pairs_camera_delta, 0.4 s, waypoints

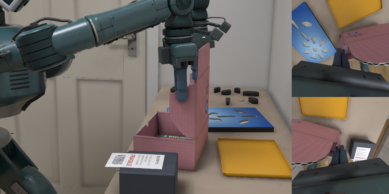R 81 -5 961, 6 97 24, 22 23 -95, 2. L 145 -62 1188, 5 98 20, -67 18 -72, 2. Base. Camera 411, 0 -97 -24

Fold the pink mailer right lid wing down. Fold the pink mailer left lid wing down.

R: position x=+3 y=-4 z=+14 rotation rx=+0.1 ry=+16.9 rz=+2.9 grip=+1 | L: position x=-5 y=+4 z=-12 rotation rx=-0.2 ry=-16.7 rz=-4.3 grip=+1 | base forward=+0 left=+0 turn_left=+0.0
